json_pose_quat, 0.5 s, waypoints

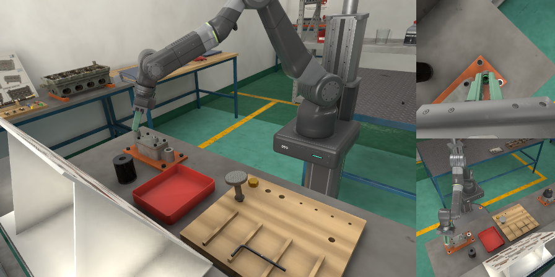R 593 -430 91, 30 -25 -92, -65 -76 -1, 12. Base. Camera 1056 330 465, -65 -60 -46, -65 76 -7
{"arm": {"position": [0.593, -0.430, 0.091], "rotation": [0.066, 0.919, -0.341, 0.188], "gripper": 0.012}, "base": [0.000, 0.000, 0.000]}

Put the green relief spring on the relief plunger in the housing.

{"arm": {"position": [0.593, -0.429, 0.088], "rotation": [0.065, 0.919, -0.341, 0.187], "gripper": 0.027}}
